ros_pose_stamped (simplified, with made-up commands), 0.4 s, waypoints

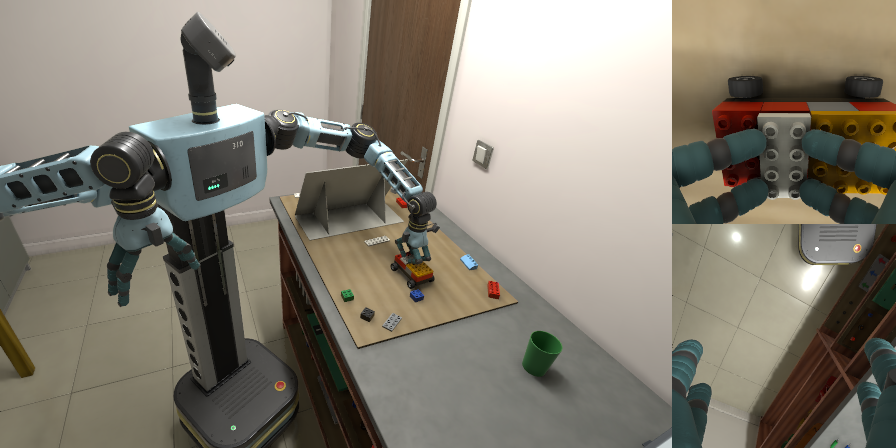R 349 -321 1253, 0 0 -100, 0 100 0, 112, tips 19 -66 131, 19 66 131, -19 66 131, -19 -66 131. L 479 435 929, -1 0 -100, 92 -40 -1, 20, tips 19 18 108, 19 -18 108, -19 -18 108, -19 18 108. Base. Camera 919 -519 1702, -53 66 -53, 76 65 4
right_pose: {position: {x: 0.3493, y: -0.3207, z: 1.2530}, orientation: {x: 0.000, y: -1.000, z: 0.000, w: 0.001}}
right_gripper: {position: 0.1117}
right_thumb: {thumb_x: 0.0186, thumb_y: -0.0659, thumb_z: 0.1312}
right_index: {index_x: 0.0186, index_y: 0.0657, index_z: 0.1312}
right_middle: {middle_x: -0.0186, middle_y: 0.0657, middle_z: 0.1312}
right_ring: {ring_x: -0.0186, ring_y: -0.0657, ring_z: 0.1312}
left_pose: {position: {x: 0.4787, y: 0.4350, z: 0.9293}, orientation: {x: -0.836, y: -0.548, z: 0.003, w: 0.002}}
left_gripper: {position: 0.0201}
left_thumb: {thumb_x: 0.0185, thumb_y: 0.0180, thumb_z: 0.1081}
left_index: {index_x: 0.0186, index_y: -0.0182, index_z: 0.1082}
left_middle: {middle_x: -0.0186, middle_y: -0.0180, middle_z: 0.1082}
left_ring: {ring_x: -0.0186, ring_y: 0.0182, ring_z: 0.1082}
base: {forward: 0.0000, left: 0.0000, turn_left: 0.000}

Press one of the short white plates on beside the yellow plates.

right_pose: {position: {x: 0.3492, y: -0.3209, z: 1.2529}, orientation: {x: 0.000, y: -1.000, z: 0.000, w: 0.001}}
left_pose: {position: {x: 0.4783, y: 0.4346, z: 0.9275}, orientation: {x: -0.836, y: -0.548, z: 0.004, w: 0.002}}
left_gripper: {position: 0.0173}
left_thumb: {thumb_x: 0.0185, thumb_y: 0.0164, thumb_z: 0.1072}
left_index: {index_x: 0.0186, index_y: -0.0167, index_z: 0.1077}
left_middle: {middle_x: -0.0186, middle_y: -0.0131, middle_z: 0.1051}
left_ring: {ring_x: -0.0186, ring_y: 0.0160, ring_z: 0.1069}
